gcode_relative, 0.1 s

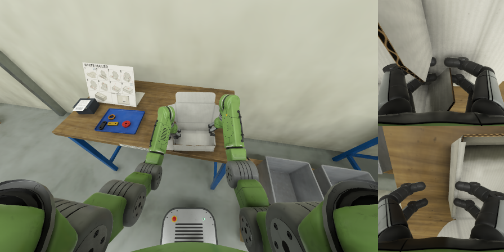R 550 -188 79, 1 1 -100, 2 100 1, 51, tips 18 -34 134, 18 32 131, -18 32 132, -18 -35 133. L 586 114 -3, 11 -1 -99, 3 100 -1, 12, tips 18 12 125, 18 -16 125, -18 -15 129, -18 14 129. Base. Head 0 52. Camera 102 -3 727, 62 0 -79, 0 -100 0

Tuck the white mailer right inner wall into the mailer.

T1 G91 G1 X-0.8 Y0.0 Z-4.4 A0.0 B0.0 C0.0 S52.9
T2 G91 G1 X-0.3 Y0.2 Z0.2 A0.0 B0.0 C0.0 S17.6
